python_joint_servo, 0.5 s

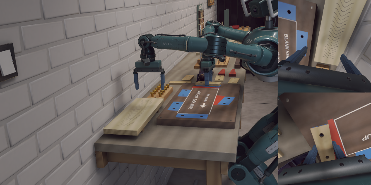R joints 106 15 -99 114 -77 79 -73, 330 6 51, -1 0 -100, 19 98 0, 49. L joints 115 49 -113 64 107 -93 -78, 546 407 126, 0 -1 -100, 100 0 0, 110. Torso joints 254. Base. Camera 103 1863 523, 31 -91 -27, -95 -30 -6
right.servo_j([1.851, 0.262, -1.735, 1.983, -1.347, 1.380, -1.275])
right.gripper.move(0.049)
left.servo_j([2.002, 0.861, -1.980, 1.119, 1.862, -1.627, -1.361])
left.gripper.move(0.110)
torso.move(0.254)
base.move(0.000, 0.000, 0.000)

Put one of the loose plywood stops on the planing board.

right.servo_j([1.844, 0.262, -1.743, 1.987, -1.359, 1.374, -1.272])
right.gripper.move(0.070)
